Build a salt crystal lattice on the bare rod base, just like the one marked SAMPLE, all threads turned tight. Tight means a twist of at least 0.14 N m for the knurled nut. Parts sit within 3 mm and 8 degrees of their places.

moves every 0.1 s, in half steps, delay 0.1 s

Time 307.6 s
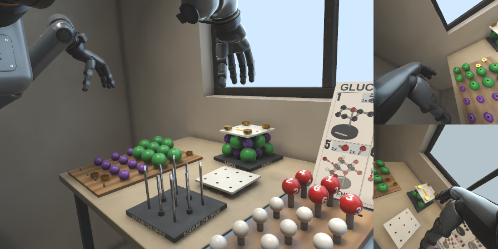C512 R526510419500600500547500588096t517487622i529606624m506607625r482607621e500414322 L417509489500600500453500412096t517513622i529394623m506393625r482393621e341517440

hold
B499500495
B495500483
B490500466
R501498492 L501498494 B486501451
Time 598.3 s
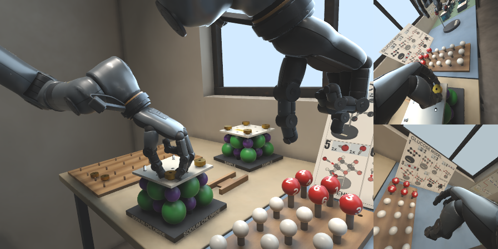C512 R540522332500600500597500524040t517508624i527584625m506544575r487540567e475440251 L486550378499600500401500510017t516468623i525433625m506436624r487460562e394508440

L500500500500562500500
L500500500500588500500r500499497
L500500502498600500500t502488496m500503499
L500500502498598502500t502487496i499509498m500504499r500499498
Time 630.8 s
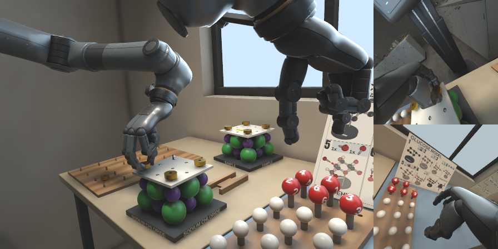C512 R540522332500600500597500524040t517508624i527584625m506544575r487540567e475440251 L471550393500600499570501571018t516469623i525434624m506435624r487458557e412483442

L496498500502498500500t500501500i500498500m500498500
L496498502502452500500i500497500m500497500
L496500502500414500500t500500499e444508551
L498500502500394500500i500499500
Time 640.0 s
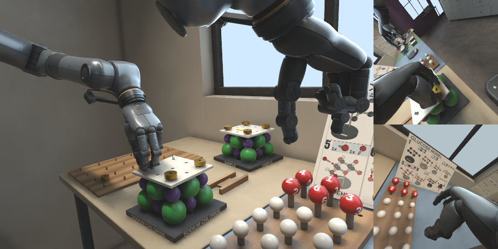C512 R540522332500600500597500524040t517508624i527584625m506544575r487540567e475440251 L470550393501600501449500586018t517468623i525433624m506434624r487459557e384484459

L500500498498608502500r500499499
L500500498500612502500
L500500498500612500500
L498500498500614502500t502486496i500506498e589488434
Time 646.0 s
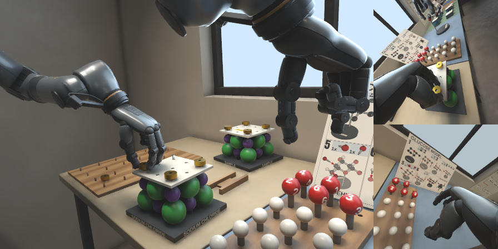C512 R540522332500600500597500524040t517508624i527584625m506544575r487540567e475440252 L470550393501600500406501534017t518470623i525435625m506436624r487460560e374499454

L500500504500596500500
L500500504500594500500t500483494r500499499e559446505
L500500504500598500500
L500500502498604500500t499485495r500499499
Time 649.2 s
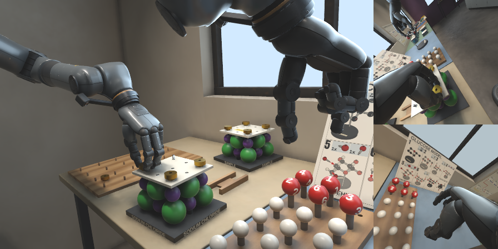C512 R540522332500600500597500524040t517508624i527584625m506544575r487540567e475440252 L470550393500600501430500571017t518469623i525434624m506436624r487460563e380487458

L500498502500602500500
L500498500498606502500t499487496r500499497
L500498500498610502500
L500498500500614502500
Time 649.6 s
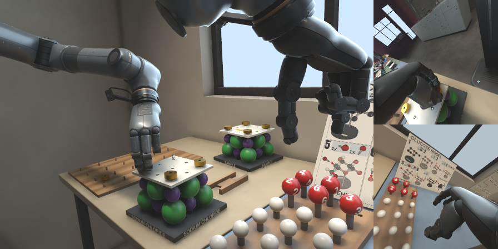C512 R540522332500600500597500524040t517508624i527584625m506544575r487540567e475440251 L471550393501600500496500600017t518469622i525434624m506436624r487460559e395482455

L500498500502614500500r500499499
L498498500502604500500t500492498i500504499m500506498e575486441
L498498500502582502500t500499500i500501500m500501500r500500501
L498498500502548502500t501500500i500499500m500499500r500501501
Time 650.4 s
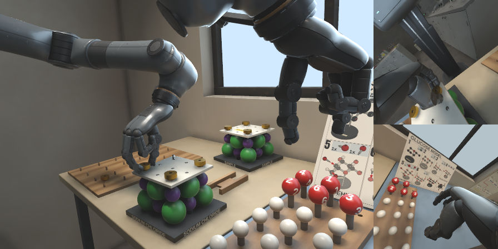C512 R540522332500600500597500524040t517508624i527584625m506544575r487540567e475440252 L471550393500600500572501569022t517472623i525432624m506433625r487459558e413482442

L498500500500388500500i500501500
L498498500500388500500i500502500e411498556
L498500500500390498500m500501499
L498500500498396498500
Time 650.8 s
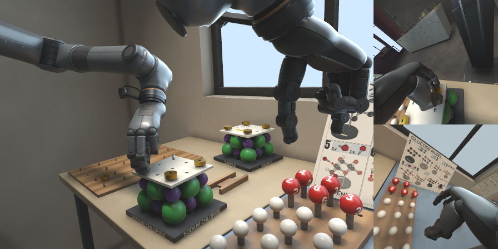C512 R540522332500600500597500524040t517508624i527584625m506544575r487540567e475440252 L470550394499600501502499600024t517472622i526431624m506432625r487459558e397482454

L498500498498402498500e424522521
L498500496498404498500t500503501i500499500r500500504e428550504
L500500496500402498500t500499501r500501508
L500498496500400498500
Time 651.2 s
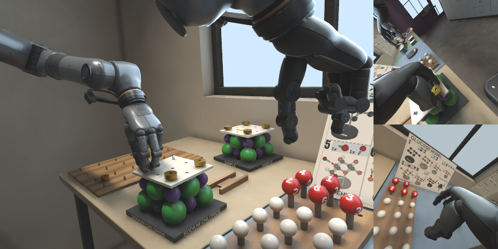C512 R540522332500600500597500524040t517508624i527584625m506544575r487540567e475440252 L470550393499600501434499575025t517473622i526431624m506432624r487459559e381486458

L502498496500408496500t500497501m500499500
L502498496500426496500t500497500
L502498498500450498500t500499500
Lt500497499i500502500m500503500
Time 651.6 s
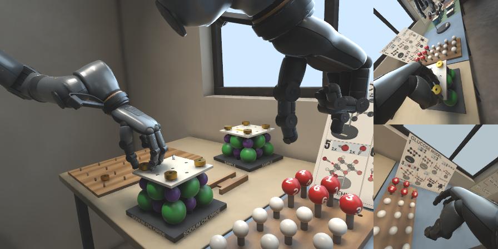C512 R540522332500600500597500524040t517508624i527584625m506544575r487540567e475440252 L470550393500600500402500520023t517471624i526431624m506432624r487460566e374502452

L500500500500494500500t501490497i500505499m500506498r500499498
Lt502484495i499508498m500509497r500500497
Lt502484495i499508498
L502498498500512498500r500500497
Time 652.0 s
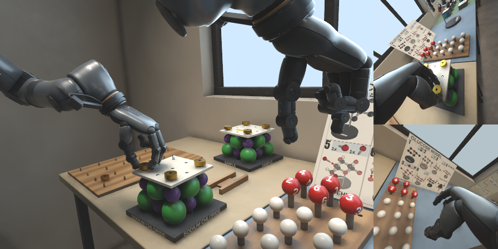C512 R540522332500600500597500524040t517508624i527584625m506544575r487540567e475440252 L470550393500600500400500510018t517469623i525432624m506435623r487460565e373505450

L502498498500534498500i499508498r500500497
L500498500500562500500r500500497
L500500500500586500500t502485495r500500497
L500500500500596500500
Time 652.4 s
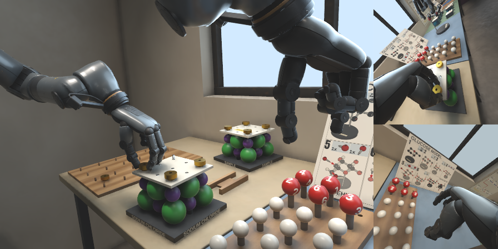C512 R540522332500600500597500524040t517508624i527584625m506544575r487540567e475440252 L470550393500600500406500534017t517469623i525433624m506436623r487460561e374499454

L500498502500594500500r500499498
L500498502500592500500e562446503
L500498500500596500500
L500498500498602502500t501486496r500499498
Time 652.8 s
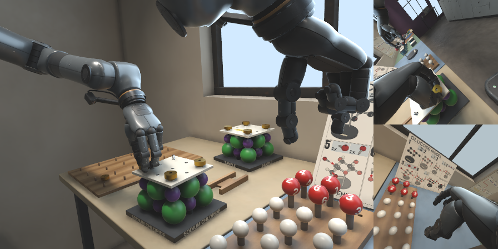C512 R540522332500600500597500524040t517508624i527584625m506544575r487540567e475440251 L470550393501600501450500586017t517468622i525433624m506436623r487459558e385482459

L500498498498606502500
L500498498500610500500
L500498498500612500500
L498498498500612502500t501487496r500499500e589488434
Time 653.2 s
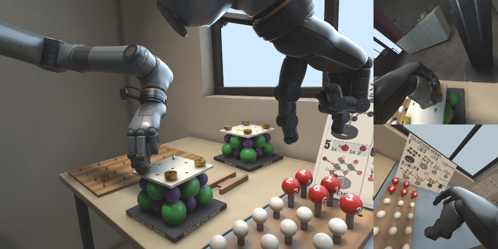C512 R540522332500600500597500524040t517508624i527584625m506544575r487540567e475440251 L471550393501600499525500597017t517468623i525433624m506436623r487458557e401483451

L498498498502596502500t501494498i500503499m500502499
L498498498502572500500t501500500i500499500m500499500r500501500
L496498500502528500500t500501500i500498500r500501500
L496498500502480500500t498501500i500498500m500498500
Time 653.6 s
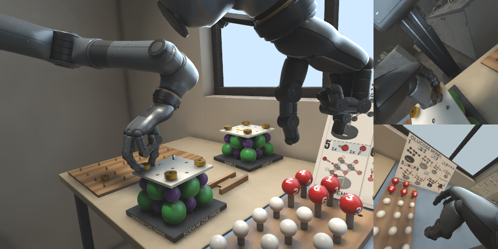C512 R540522332500600500597500524040t517508624i527584625m506544575r487540567e475440251 L471550393500600499581501558019t519470623i525432624m506436623r486458556e416481439

L496500500500456500500i500498500m500498500
L498500502500456500500i500501500
L498500502500462500500e476498524
L498500500500464500500
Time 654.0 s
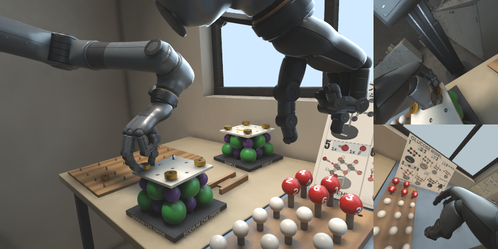C512 R540522332500600500597500524040t517508624i527584625m506544575r487540567e475440252 L471550393500600499567501575023t516472623i526431624m506433623r487458556e412482443

L498500500500462500500t501499499
L498500500500462500500
L498500500500440500500
L498500500500410500500t501498499e430496548
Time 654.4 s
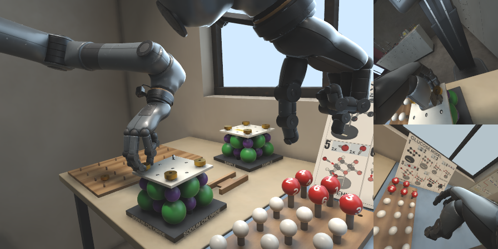C512 R540522332500600500597500524040t517508624i527584625m506544575r487540567e475440252 L471550393500600500544500590023t516472623i525432624m506433624r487458556e406482448

L498500500500396500500
L496500500500396498500t501498500
L498500500500400498500e424502531
L498500498500404498500e427536513
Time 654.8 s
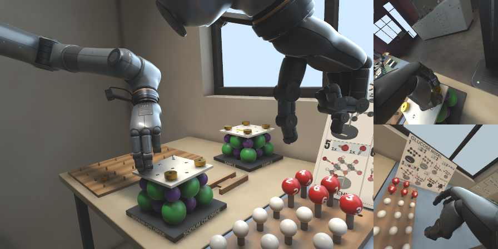C512 R540522332500600500597500524040t517508624i527584625m506544575r487540567e475440251 L470550393500600501474499597022t517471622i525432624m506433624r487458556e391481457

L500500496500406500500t500503501i500499500m500499501r500501510
L500500496500404498500t500496500i500502500m500502500r500501509e442578481
L500498496500402498500t501489498i500506499m500506499r500500504
L500498496500414498500t501484495i499508498m500508497r500500497
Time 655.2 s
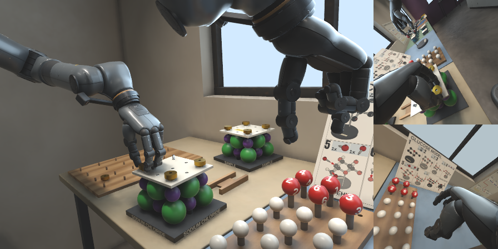C512 R540522332500600500597500524040t517508624i527584625m506544575r487540567e475440252 L470550393499600500417499556023t517472623i525432624m506432624r487460564e378491457

L502498498502434496500r500500497
L504498502502462498500t502486496i499507499m500509497r500500497
Lr500500497
L502498502502498500500
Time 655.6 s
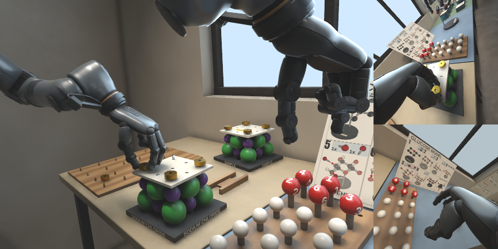C512 R540522332500600500597500524040t517508624i527584625m506544575r487540567e475440252 L470550392500600499401500511018t516469622i525435624m506434624r487459561e373504450

Lt502484495r500499497
hold
Lt503482495i500507498m500509497
L502500502502508500500t503478492i499509497m500511496r500499499
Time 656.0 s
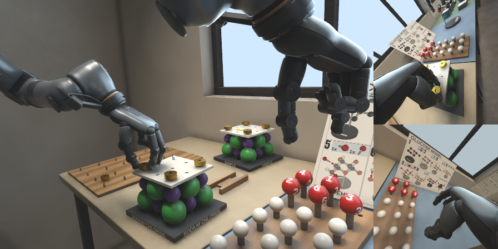C512 R540522332500600500597500524040t517508624i527584625m506544575r487540567e475440251 L470550392500600500400500510017t517469623i525436624m506434624r487459557e374505450

L502500502500520500500
L500500504500534500500t503476491i499511496m500513495
L500498504500544498500i499511497
L502498504500550498500
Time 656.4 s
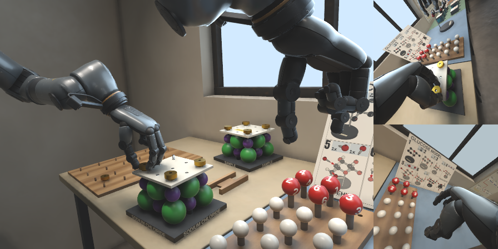C512 R540522332500600500597500524040t517508624i527584625m506544575r487540567e475440252 L470550392500600500403500524017t517469623i525436624m506435624r486458556e374501452

L502498504500552500500
L502498502500552500500
L500498502500552500500
L500498502500554500500t498476491i499512496
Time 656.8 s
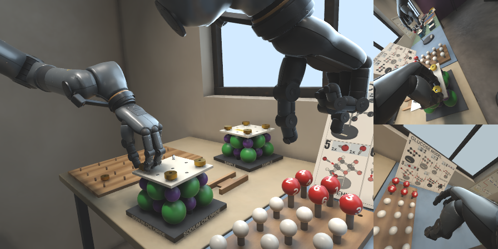C512 R540522332500600500597500524040t517508624i527584625m506544575r487540567e475440252 L470550393500600500418500557016t520469623i525435625m506436624r486458556e377491457

L500500502500552500500
L500498502500540500500
L500498502500528500500
L500500500500492500500
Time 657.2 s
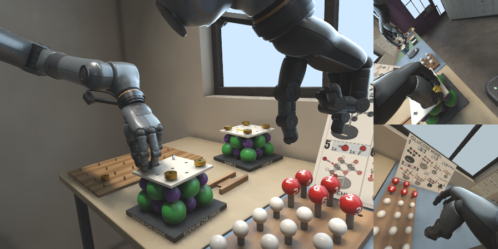C512 R540522332500600500597500524040t517508624i527584625m506544575r487540567e475440252 L470550393500600500442500581016t521468623i525435625m506436624r486458556e383483459

Lt496477492m500511496
hold
hold
hold
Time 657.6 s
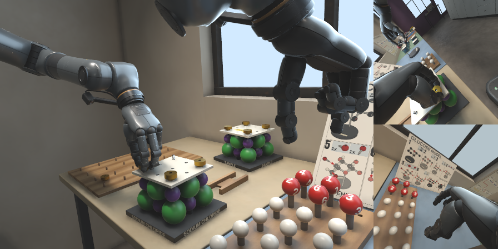C512 R540522332500600500597500524040t517508624i527584625m506544575r487540567e475440252 L470550393500600500439500579016t520468623i525435625m506436625r486458556e383484459

L500500500500498500500t497486495i500508498m500507497
L500500500500494500500t499497500i500501500m500501500
Lt500501500i500499500m500499500
Lt500501500i500498500m500499500
L500502500500500500500t500501500i500498500m500498500
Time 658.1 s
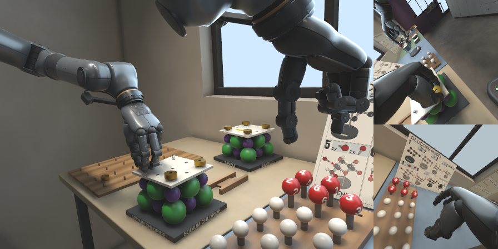C512 R540522332500600500597500524040t517508624i527584625m506544575r487540567e475440252 L470550393501600500436500577020t520470624i525433625m506434625r486458556e382484459

Lt500502500i500498500m500497500
L500500500t499509500i501493500m500492500r500501503
Lt497511500i501494500r500502506
Lt497507500i500496500m500496500r500502506
Lr500501506
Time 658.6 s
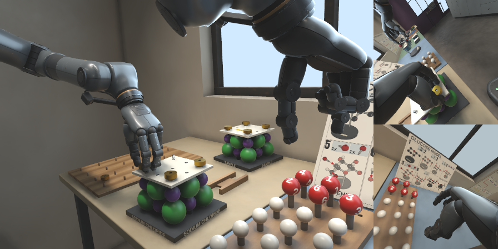C512 R540522332500600500597500524040t517508624i527584625m506544575r487540567e475440252 L470550393501600500436500577034t519478624i526427625m506427625r487459559e382484459

L500488500r500500504
L500472500r500500503
L487470517r500500502
L467480541
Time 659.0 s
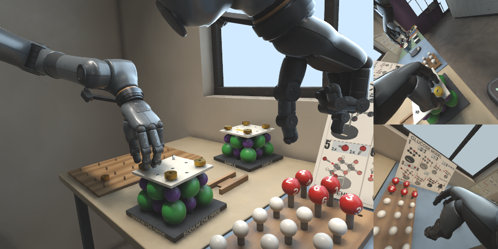C512 R540522332500600500597500524040t517508624i527584625m506544575r487540567e475440252 L470547393501600500436500577038t517481624i526426625m506426625r487460565e382483459

L451500563
L442516571
L440526576
L441528578
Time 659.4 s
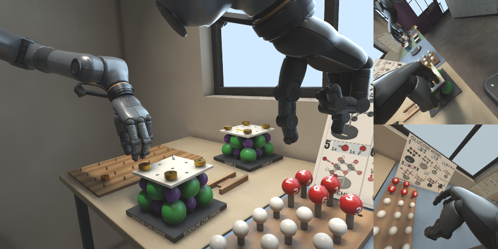C512 R540522332500600500597500524040t517508624i527584625m506544575r487540567e475440252 L461546405501600500436500577038t517481624i526426625m506426625r487460567e369478463

L440528576
L440528576
L441528578
L441526578
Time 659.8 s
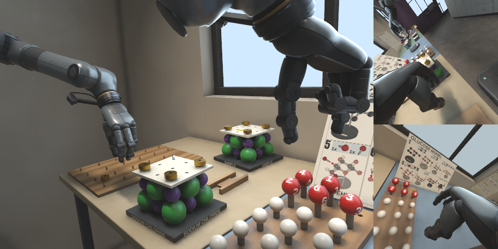C512 R540522332500600500597500524040t517508624i527584625m506544575r487540567e475440252 L448553421501600500436500577038t517481624i526426625m506426625r487460567e354472464

L441528578
L441528578e463478493
L448538565e475490494
L460552552e490506497
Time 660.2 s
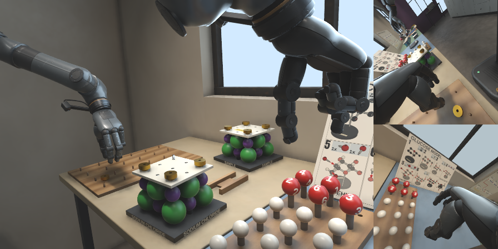C512 R540522332500600500597500524040t517508624i527584625m506544575r487540567e475440252 L435558438501600500437500577038t517481624i526426625m506426625r487460567e344468462

L477554530e502524498
L491546513e508526499
L498528502
L500512498
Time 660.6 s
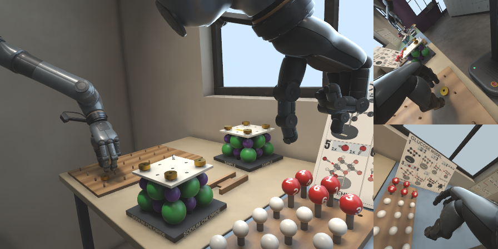C512 R540522332500600500597500524040t517508624i527584625m506544575r487540567e475440252 L429569445500600500437500577038t517481624i526426625m506426625r487460567e343471462

hold
hold
hold
L500500498
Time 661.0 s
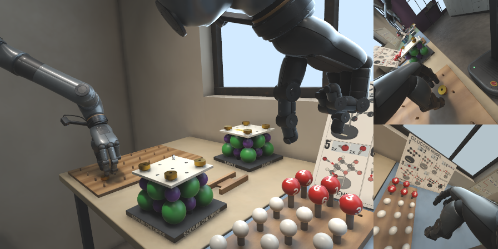C512 R540522332500600500597500524040t517508624i527584625m506544575r487540567e475440252 L429571445500600500437500577038t517481624i526426625m506426625r487460567e344472462

L498500496
L495502492
L495502492
L495502492
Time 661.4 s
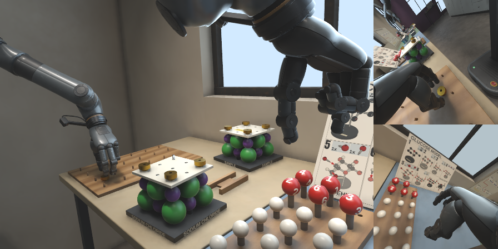C512 R540522332500600500597500524040t517508624i527584625m506544575r487540567e475440251 L429571444500600500437500577038t517481624i526426625m506426625r487460567e344472462

L495502492
L495506494500502500500
L498508498
L500510500
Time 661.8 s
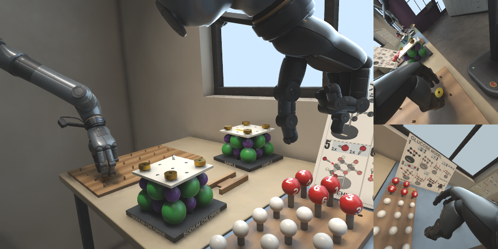C512 R540522332500600500597500524040t517508624i527584625m506544575r487540567e475440251 L428572442500600500437500578038t517481624i526426625m506426625r487460567e343472462

L500510500
L500512500
L500512500
L500510500
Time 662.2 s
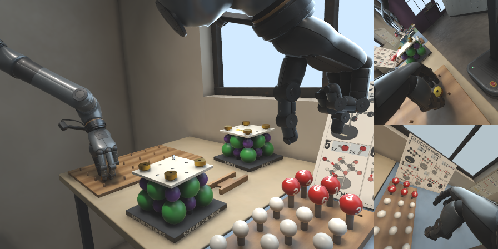C512 R540522332500600500597500524040t517508624i527584625m506544575r487540567e475440252 L428574442500600500437500578038t517481624i526426625m506426625r487460567e344473462

L498510500
L498510500
L500510500
L500500500
